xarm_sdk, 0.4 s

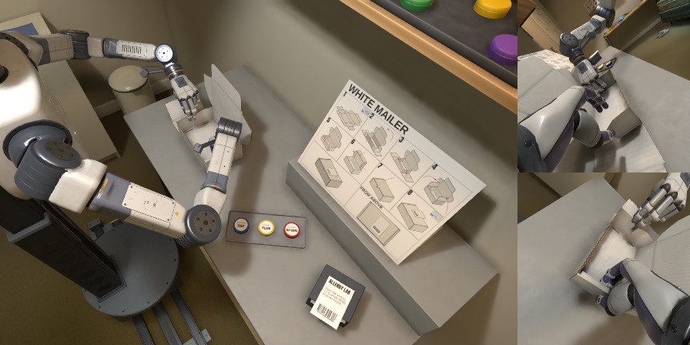R 495 -117 32, 1 -20 -98, 5 98 -19, 4, tips 15 33 124, 22 51 122, 4 52 122, -10 43 53, -22 41 51. L 491 106 84, -3 -29 -96, 2 96 -29, 43, tips 15 -18 124, 24 -76 125, 6 -76 125, -10 -41 60, -22 -40 55. Base. Camera 192 -782 997, 33 46 -82, 82 -57 0
right.set_servo_cartesian([495.4, -117.4, 32.4, -168.8, 1.0, 177.3])
right.set_gripper_position(34)
right.move_thumb(14.8, 32.6, 123.5)
right.move_index(22.2, 51.2, 122.5)
right.move_middle(4.3, 51.5, 121.6)
right.move_ring(-9.9, 43.1, 53.1)
right.move_little(-22.1, 41.3, 51.3)
left.set_servo_cartesian([491.1, 106.1, 83.7, -163.0, -1.2, 178.2])
left.set_gripper_position(379)
left.move_thumb(15.3, -18.4, 124.1)
left.move_index(24.0, -76.0, 125.1)
left.move_middle(6.4, -76.5, 125.2)
left.move_ring(-10.2, -41.1, 60.5)
left.move_little(-22.1, -40.3, 55.0)
base.move(0.0, 0.0, 0.0)

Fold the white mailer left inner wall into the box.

right.set_servo_cartesian([493.7, -116.7, 22.3, -169.0, 0.0, 177.1])
right.set_gripper_position(0)
right.move_thumb(19.9, 68.7, 106.5)
right.move_index(20.5, 41.6, 118.0)
right.move_middle(4.8, 42.6, 117.1)
right.move_ring(-9.8, 42.9, 56.3)
right.move_little(-21.5, 41.3, 51.3)
left.set_servo_cartesian([507.3, 174.9, 116.8, -167.0, 0.0, 179.5])
left.set_gripper_position(388)
left.move_thumb(15.4, -16.9, 123.9)
left.move_index(23.7, -75.8, 125.6)
left.move_middle(6.7, -76.1, 125.5)
left.move_ring(-10.0, -41.1, 65.4)
left.move_little(-21.3, -39.2, 60.0)
base.move(0.0, -0.1, 0.0)
